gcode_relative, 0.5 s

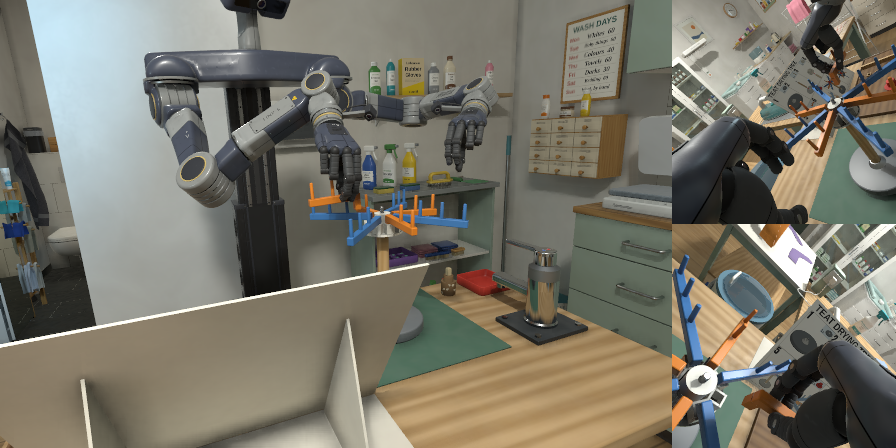R 502 81 288, 8 -10 -99, 100 -1 9, 7, tips 15 36 124, 24 58 125, 7 58 125, -10 42 56, -22 41 51. L 444 377 322, 22 -27 -94, -60 72 -35, 40, tips 15 -19 125, 24 -74 125, 6 -74 125, -10 -40 66, -21 -39 59. Base. Camera 1178 -178 402, -92 32 -23, 34 94 -5

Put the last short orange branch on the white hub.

T1 G91 G1 X2.3 Y21.1 Z-16.6 A-1.3 B1.4 C-0.1 S0.0
T2 G91 G1 X-0.2 Y-0.6 Z0.3 A0.0 B0.0 C0.0 S39.3
